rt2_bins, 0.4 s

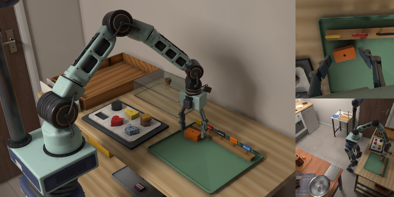R 551 -137 47, 0 -1 -100, 20 -98 1, 90. Base. Camera -410 -1037 947, 55 68 -49, 76 -65 -5

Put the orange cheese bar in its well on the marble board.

0 128 128 123 128 128 128 135 128 128 128
